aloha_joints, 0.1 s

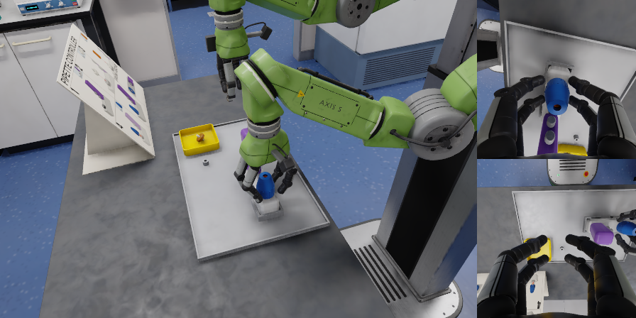R joints -7 -25 92 50 110 159 27, 464 -152 190, 0 0 -100, 0 100 0, 27, tips 18 -21 147, 18 22 147, -18 21 147, -18 -21 146. L joints -20 3 24 88 66 -154 -86, 465 59 66, 0 0 -100, 99 15 0, 36, tips 18 26 146, 18 -26 147, -18 -26 146, -18 26 147. Torso joints 786. Base. Camera 622 532 570, -16 -75 -65, -96 27 -7
[-0.347, 0.050, 0.419, 1.540, 1.146, -2.695, -1.495, 0.29, 0.018, 0.026, 0.146, 0.018, -0.026, 0.147, -0.018, -0.026, 0.146, -0.018, 0.026, 0.147, -0.118, -0.445, 1.604, 0.881, 1.927, 2.774, 0.476, 0.22, 0.018, -0.021, 0.147, 0.018, 0.022, 0.147, -0.018, 0.021, 0.147, -0.018, -0.021, 0.146, 0.786, 0.000, 0.000, 0.000]

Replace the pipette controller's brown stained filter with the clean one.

[-0.347, -0.001, 0.522, 1.469, 1.102, -2.643, -1.067, 0.29, 0.018, 0.026, 0.146, 0.018, -0.027, 0.146, -0.018, -0.027, 0.147, -0.018, 0.027, 0.146, -0.118, -0.446, 1.605, 0.881, 1.927, 2.772, 0.476, 0.22, 0.018, -0.021, 0.147, 0.018, 0.022, 0.147, -0.018, 0.020, 0.146, -0.018, -0.022, 0.147, 0.786, 0.000, 0.000, 0.000]
